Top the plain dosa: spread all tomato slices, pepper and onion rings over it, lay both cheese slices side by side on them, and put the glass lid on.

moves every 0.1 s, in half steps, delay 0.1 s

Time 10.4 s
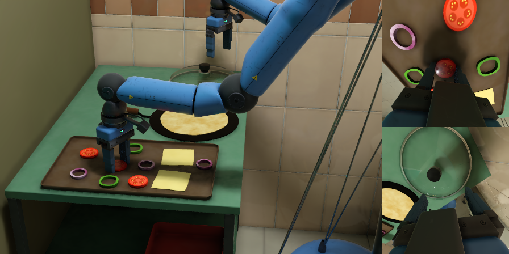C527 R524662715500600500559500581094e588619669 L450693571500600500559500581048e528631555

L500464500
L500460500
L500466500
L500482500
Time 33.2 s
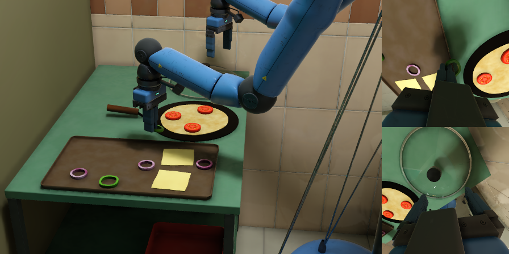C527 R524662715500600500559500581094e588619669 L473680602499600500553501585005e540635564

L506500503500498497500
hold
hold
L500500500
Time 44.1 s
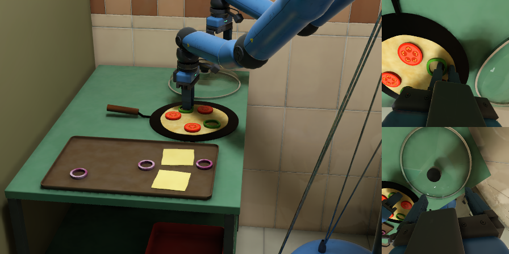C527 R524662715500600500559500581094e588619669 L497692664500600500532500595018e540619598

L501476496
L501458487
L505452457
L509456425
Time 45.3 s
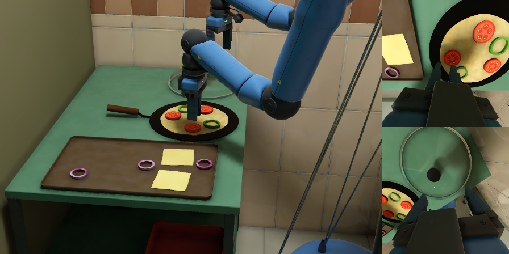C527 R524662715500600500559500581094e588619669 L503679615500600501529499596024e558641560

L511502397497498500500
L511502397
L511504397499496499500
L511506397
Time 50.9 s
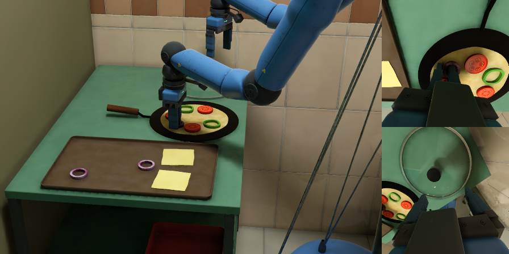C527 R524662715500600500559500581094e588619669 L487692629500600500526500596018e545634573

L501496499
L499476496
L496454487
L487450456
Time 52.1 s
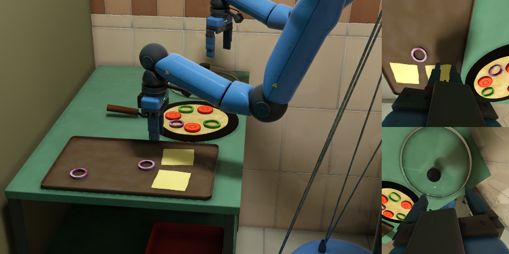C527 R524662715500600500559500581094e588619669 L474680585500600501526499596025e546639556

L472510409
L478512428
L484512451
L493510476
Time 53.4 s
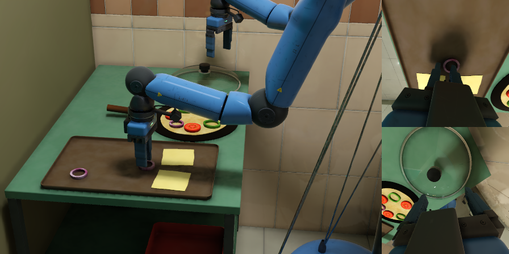C527 R524662715500600500559500581094e588619669 L468689568500600500526500596025e546639551

L500518500
hold
hold
L500498500500500500482
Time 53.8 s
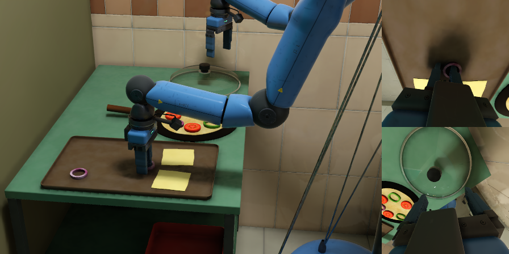C527 R524662715500600500559500581094e588619669 L468693568500600500526500596025e546639551

hold
hold
hold
hold
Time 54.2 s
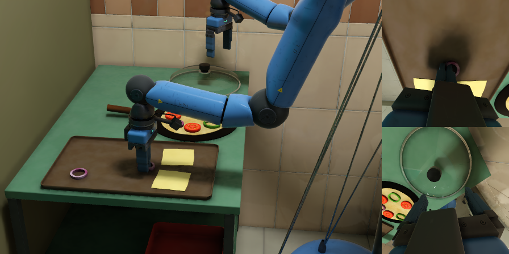C527 R524662715500600500559500581094e588619669 L468693568500600500526500596005e546639551

hold
L501478501
L504456507
L515448531
L528450558
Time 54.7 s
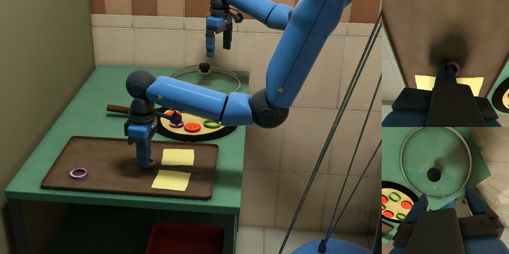C527 R524662715500600500559500581094e588619669 L469688568500600500526500597005e546639552

L537464577
L540482586
L541492587
L542496588
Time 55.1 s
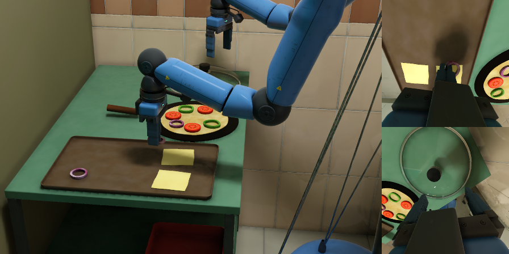C527 R524662715500600500559500581094e588619669 L477680587500600500526500596005e549639557

L542500588
L542500588
L541500590
L541500590
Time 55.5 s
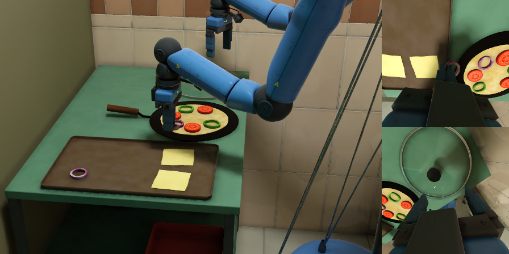C527 R524662715500600500559500581094e588619669 L486680607500600500526500596005e550639563

L542502588
L541504587
L541510587
L538520581
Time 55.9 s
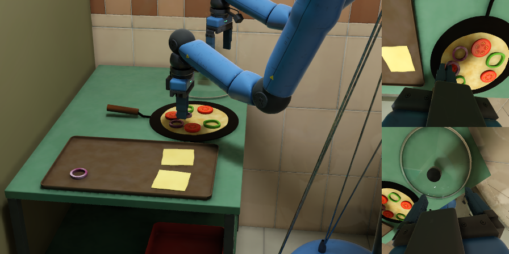C527 R524662715500600500559500581094e588619669 L494680624500600500526500597005e550637569

L529532562
L519542541
L509540520
L503530506
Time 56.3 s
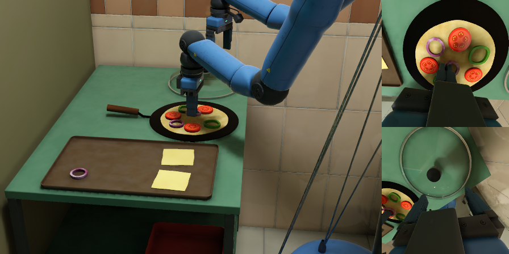C527 R524662715500600500559500581094e588619669 L501689639500600500526500596005e550635576

L500516500
hold
hold
L501500499500500500513
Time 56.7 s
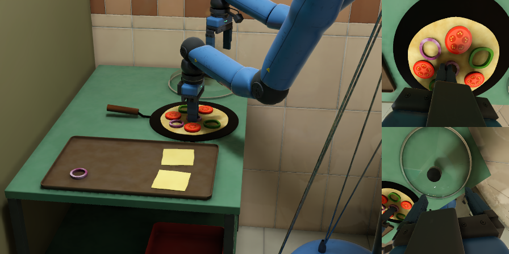C527 R524662715500600500559500581094e588619669 L501692639500600500526500596005e550635576

hold
hold
L500498500
hold
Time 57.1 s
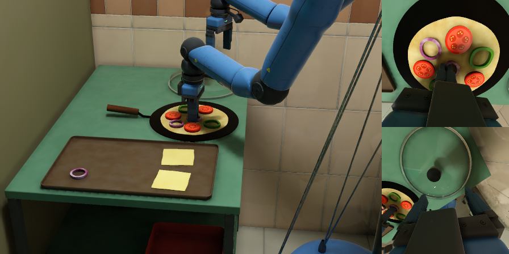C527 R524662715500600500559500581094e588619669 L501692639500600500526500596017e550635576

hold
L500496500
L499478499
L491458492
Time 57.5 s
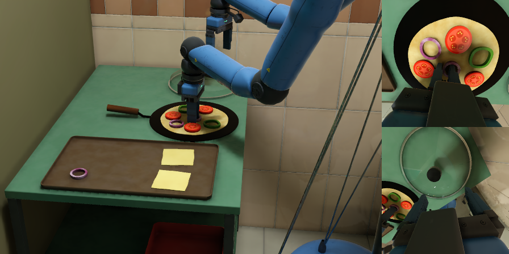C527 R524662715500600500559500581094e588619669 L501690639500600500526500596018e550635576

L471450472
L451456450
L435470435
L430484429500502500503
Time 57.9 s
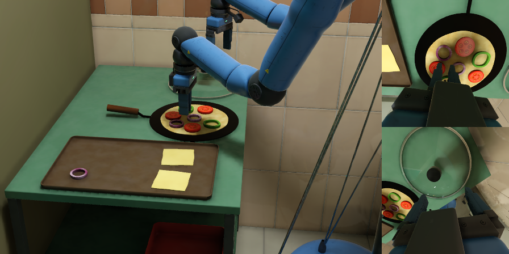C527 R524662715500600500559500581094e588619669 L493681631500600500526500596018e548635574

L427494429500504500500
L427498429499504501505
L428500428499504501500
L430500429
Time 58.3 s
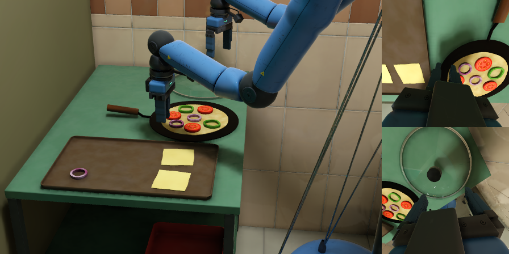C527 R524662715500600500559500581094e588619669 L477680615500600500529500596023e542634569

L430500429500504500500
L427498429
L428500428499504501500
L428498428499504501500
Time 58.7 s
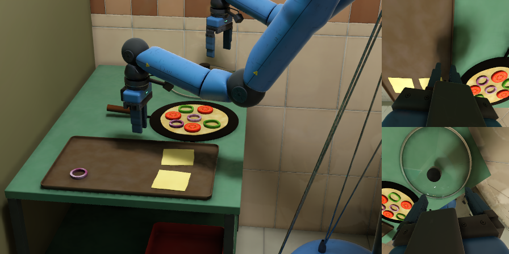C527 R524662715500600500559500581094e588619669 L461680599500600501531499595023e534632565

L430498429500504500500
L427500429500504500500
L427502429499504501500
L430504429
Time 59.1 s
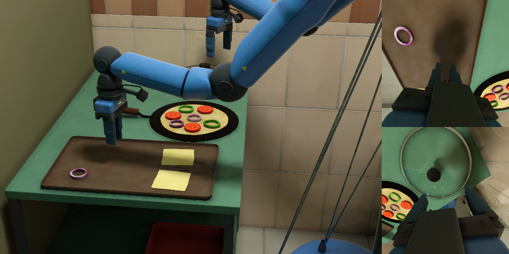C527 R524662715500600500559500581094e588619669 L443680581500600500535499594023e519624560

L432506432499502501500
L437508439
L451510453
L470510468
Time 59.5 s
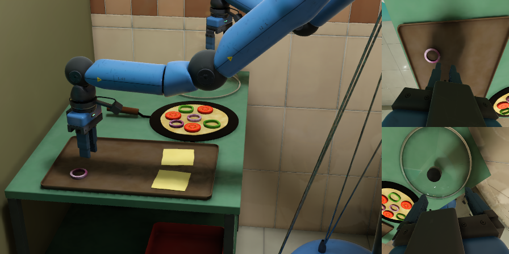C527 R524662715500600500559500581094e588619669 L430682568500600500536500593023e510617556

L484508485
L496508496
hold
hold
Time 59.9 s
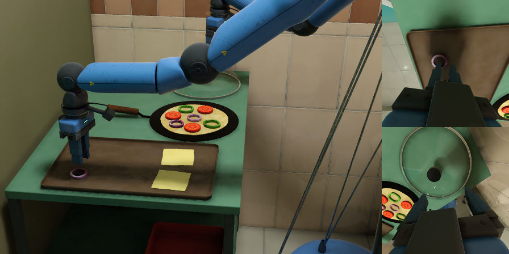C527 R524662715500600500559500581094e588619669 L427684565500600500536500593023e505612555

L500500500
hold
L500502500
L500520500
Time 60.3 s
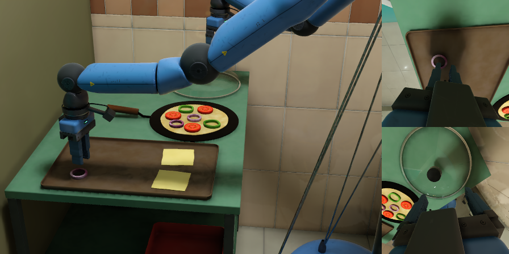C527 R524662715500600500559500581094e588619669 L427684565500600500536500593023e505612555

L501538501
L501538501
L499528501
L500514500
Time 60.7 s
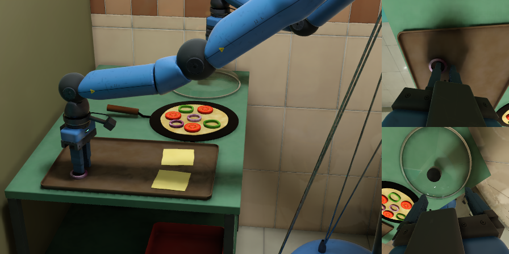C527 R524662715500600500559500581094e588619669 L427691566500600500536500593023e503609555

L500502500
hold
L500498500500500500484
hold
hold
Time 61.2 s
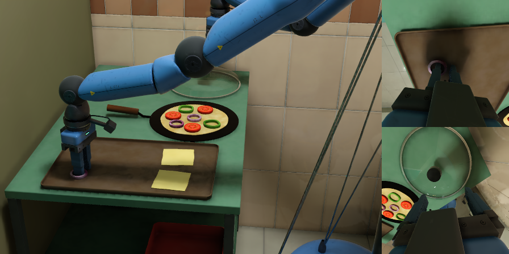C527 R524662715500600500559500581094e588619669 L427693566500600500536500593023e502608555

hold
hold
hold
hold
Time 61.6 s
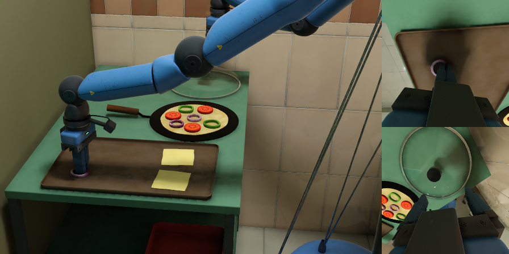C527 R524662715500600500559500581094e588619669 L427693566500600500536500593005e502608555

hold
L503476503
L509452508
L532446528
L557452547
